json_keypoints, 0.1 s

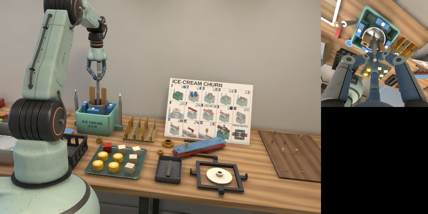R 552 -67 273, 0 0 -100, -16 -99 0, 5, tips 0 -11 145, 10 6 146, -8 5 146. Base. Camera -745 -293 679, 92 -6 -39, -4 -100 5
{"arm": {"points": [552.5, -67.4, 393.1, 554.4, -54.4, 273.2, 550.4, -79.4, 273.1], "thumb": [0.0, -10.8, 145.2], "index": [9.9, 6.0, 145.8], "middle": [-8.3, 5.0, 146.1]}, "base": [0.0, 0.0, 0.000]}

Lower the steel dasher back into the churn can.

{"arm": {"points": [552.4, -67.4, 389.1, 555.6, -46.6, 269.2, 549.1, -87.2, 269.1], "thumb": [0.0, 10.2, 132.2], "index": [-19.4, -10.8, 121.7], "middle": [21.0, -12.1, 120.9]}, "base": [0.0, -0.1, 0.000]}
